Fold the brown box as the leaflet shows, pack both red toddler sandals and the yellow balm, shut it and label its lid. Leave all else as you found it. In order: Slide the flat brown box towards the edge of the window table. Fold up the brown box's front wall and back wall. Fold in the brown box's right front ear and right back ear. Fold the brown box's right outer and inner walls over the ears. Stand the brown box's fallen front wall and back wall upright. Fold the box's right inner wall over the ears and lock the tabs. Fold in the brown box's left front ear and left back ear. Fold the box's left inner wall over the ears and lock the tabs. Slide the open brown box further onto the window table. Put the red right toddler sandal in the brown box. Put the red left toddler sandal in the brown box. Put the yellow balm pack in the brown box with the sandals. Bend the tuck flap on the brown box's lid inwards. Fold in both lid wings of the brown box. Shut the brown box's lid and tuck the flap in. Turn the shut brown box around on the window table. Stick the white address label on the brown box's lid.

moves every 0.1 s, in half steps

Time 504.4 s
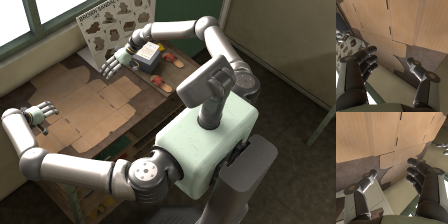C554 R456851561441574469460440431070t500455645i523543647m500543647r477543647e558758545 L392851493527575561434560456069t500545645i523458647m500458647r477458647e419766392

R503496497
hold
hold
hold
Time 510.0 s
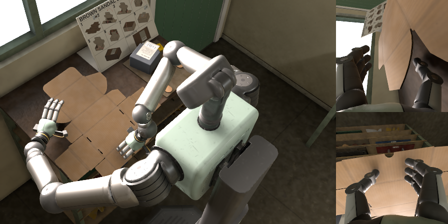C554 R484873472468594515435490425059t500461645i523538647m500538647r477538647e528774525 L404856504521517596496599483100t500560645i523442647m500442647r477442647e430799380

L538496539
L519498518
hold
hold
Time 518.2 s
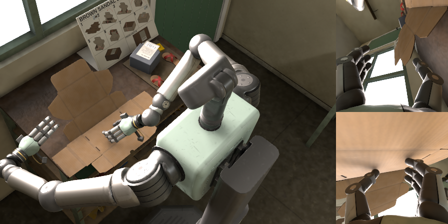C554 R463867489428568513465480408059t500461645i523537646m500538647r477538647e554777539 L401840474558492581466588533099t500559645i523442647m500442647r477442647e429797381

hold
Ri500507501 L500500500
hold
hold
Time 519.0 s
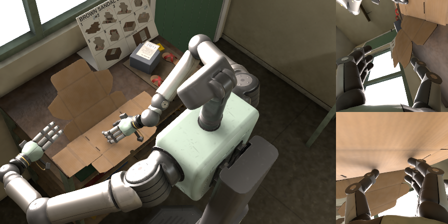C554 R463867489429569514464481409060t500460645i523544647m500538647r477538647e554777539 L406840466555501583461589525089t500554645i523447647m500447647r477447647e425789363

R504500507497504500500t500497500i500502499 L549490429478494515500i500511500m500511500r500511500e485406400
R502494509497506500500t500504500i500499500m500498500r500498500 L558488415474492516500t500495500i500511500m500511500r500511500
R503488506497506500500t500509499i500497500m500496500r500496500 L565486402471490518500t500495500i500511500m500511500r500511500
R503484503499506499500t500514497i500494499m500494499r500494499 L573488396469490520500t500494500i500512500m500512500r500512500
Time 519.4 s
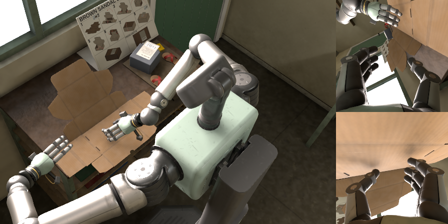C554 R463865491430570516460480411055t500463645i523542647m500536647r477536647e555777540 L419838446546527584448585502068t500547646i523461647m500461647r477461647e425767338

R503490506495508488500t500499500i500495500m500502500r500502500 L577502430474486507500t500492500i500512500m500512500r500512500
R502496514490510480500e487492498 L579520474482478492500t500491500i500505500m500505500r500505500
R502500526490512474500i500499500e466480493 L578530499485472484500t500491500i500505500m500505500r500505500
R500500533489514467500m500502500r500502500e455478489 L588534504484466479500t500490500
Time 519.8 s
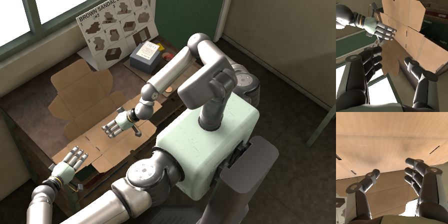C554 R463865494443581516450482415059t500462645i523538647m500538647r477538647e552775539 L436843440532537587455587480050t500538646i523470647m500470647r477470647e432761323

R503502533485516460500e451482485 L603538503481460476500t500498499m500503499r500503499
R504500534484518458500e448480482 L615542501480456475500t500491498i500506499m500506499r500506499
R504500534484518458500e446476479 L616540503481454476500t500497500i500501500m500501500r500501500
R504500537485518457500 L617542504480454475500t500499500i500501500
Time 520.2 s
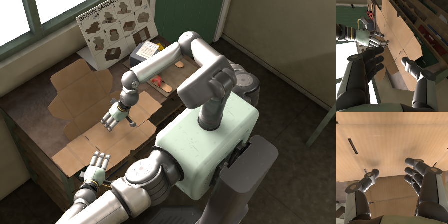C554 R464865502472596511436490424060t500461645i523538647m500538646r477538646e542771536 L460852440510546588483588456040t500532645i523473647m500473646r477473646e433766323

R503500536485516457500 L610542505480456475500t500498500i500498500
R502508523489510470500 L580552511485470484500t500498500i500499500
R500518508495504488500 L540562520495488494500
R503524500499502496500 L519566526
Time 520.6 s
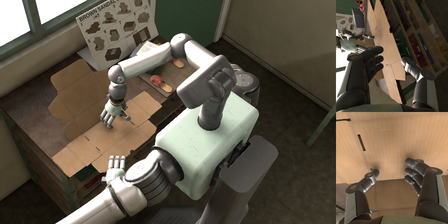C554 R465868506491599505430497429060t500460645i523538646m500538646r477538646e534770531 L474864443500553585501585447040t500530645i523472647m500472647r477472647e431782334

R503524500 L514566528
R503524500 L509544519
R506524500500500500500 L504516510
Rt500501500i500501502 L500502503
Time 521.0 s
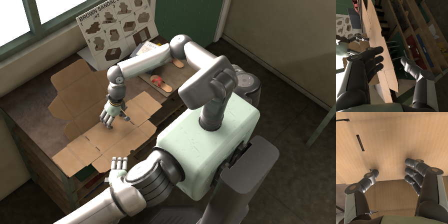C554 R464868506492600505430497429061t500459645i523537645m500538646r477538646e533770530 L475872446500553585500585447040t500530645i523472647m500472647r477472647e432790341

hold
hold
R507522502t500502500i500502502
Ri500502503
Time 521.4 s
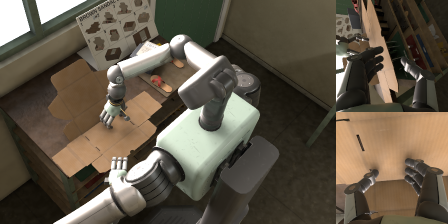C554 R464868506492600504430497429061t500459644i523537645m500538646r477538646e533771530 L475872446500553585500585447040t500530645i523472647m500472647r477472647e432790341

Rt500502501i500502503
Rt500502501i500502503
hold
Rt500502501i500503502
Ri500503502
hold
Rt500502500 L500500503
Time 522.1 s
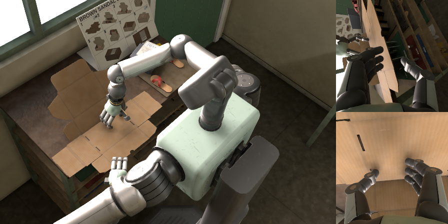C554 R465868506492600504430497429061t500460645i523537646m500538646r477538646e533771531 L475872446500553585500585447040t500530645i523472647m500472647r477472647e432790341

L499500523
Rt500503500 L496498549500498500500
Ri500504502 L494496565e489516550
L494496565e488512552
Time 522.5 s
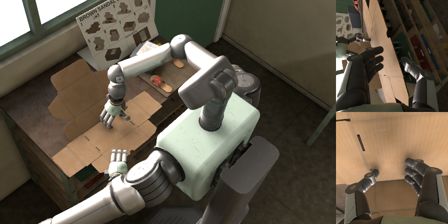C554 R465868506491600504430497429060t500460645i523538646m500538646r477538646e533771531 L474872455499553585501585447040t500530645i523472647m500472647r477472647e431793348

L498478540e489498526
Rt500502501 L504454513
L500440503
R504522499 L492436510
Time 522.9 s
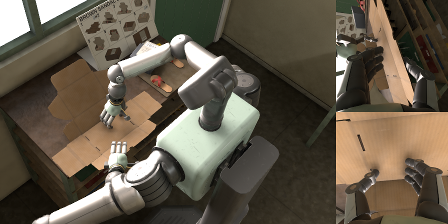C554 R465868506492600504430497429060t500460645i523538646m500538646r477538646e533771531 L474864460499553585501585447041t500532645i523472647m500472647r477472647e428790349

L481442520
L473448527t500495499
L467458535
L460466542t500492499e481466520
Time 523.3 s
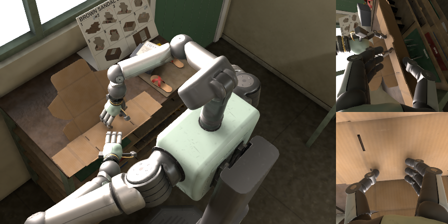C554 R465868506492600504429497429060t500460645i523538647m500538646r477538646e533771531 L467853467499553585501585447044t500535646i523472647m500472647r477472647e425784349

Rt500502500 L454480545t500491499e482472527
Ri500504502 L453494546t500490499
L457508545499500501500t500491498
L461516538
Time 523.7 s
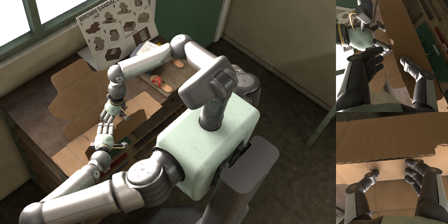C554 R465868506491600504429497429060t500460645i523538647m500538646r477538646e533771531 L459851475500553585501585447038t500529645i523472647m500472647r477472647e422780355

L491506508
L530490473
L547492454
L549502453t500502501e510510475
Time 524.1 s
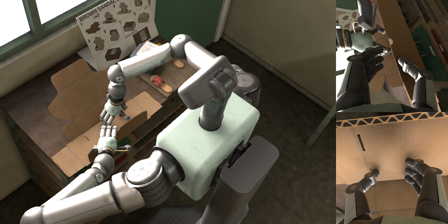C554 R465868506491600504429497429060t500461645i523538647m500538646r477538646e533771531 L464851470499553585501585447034t500524643i523472647m500472647r477472647e423781352

Ri500504502 L533506470t500503501
L512504489t500504501
Lt500504501
Lt500504501
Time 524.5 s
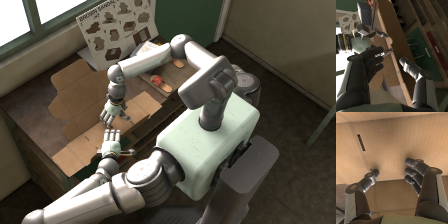C554 R465868506491600504429497429060t500461645i523538647m500538646r477538646e533771531 L467852467499553585501585447037t500528645i523472647m500472647r477472647e424782350

L500500500501500499500t500504501
L487504485501500483500
L466510466499500463500
R504522499t500501500 L455512454497500452500
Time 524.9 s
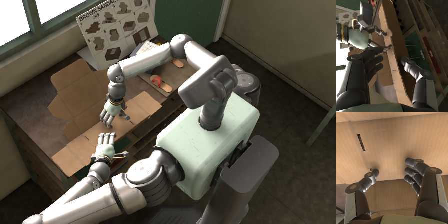C554 R465868506491600504429497429060t500461645i523538647m500538646r477538646e533771531 L462853462508552585516583447040t500531645i523472647m500472647r477472647e425778345

L454512450497500449500
L456514448497500449500t500499500
L457514453497500449500
L465514470490500450500
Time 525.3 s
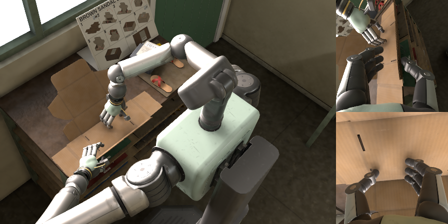C554 R465868506491600504429496429060t500460645i523538647m500538646r477538646e534771531 L453856451528548583547569445040t500530645i523472647m500472647r477472647e427771334

L475516490482502451500e488494522
Ri500505501 L481516503478504452500
L481516506475506452500
L481518503477506451500
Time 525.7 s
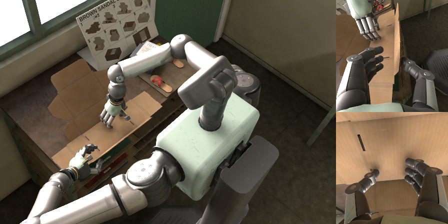C554 R465868506491600504429497429060t500461645i523538646m500538646r477538646e534771531 L449860451548546575566538435040t500530645i523472647m500472647r477472647e425771340

L481518503478504452500
L484518504477504454500
L483516505477504454500
L480512513484502468500
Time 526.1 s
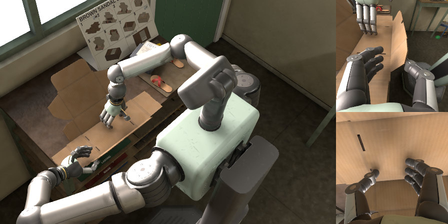C554 R465868506492600504429497429060t500461645i523538646m500538646r477538646e533771531 L445863452565538566571502430040t500530645i523472647m500472647r477472647e422776351

L476506527
L473502533
Rt500501501i500505502 L473500536t500499499
L481500539500500500500
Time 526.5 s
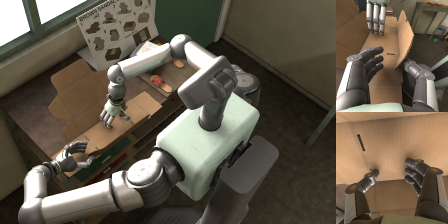C554 R465868506492600504429497429060t500460645i523538646m500538646r477538646e533771531 L439864459565537566571500429041t500531645i523472647m500472647r477472647e422779358

L493500539
L500502541e497506538
L504500543t500498500
L514500542t500498500
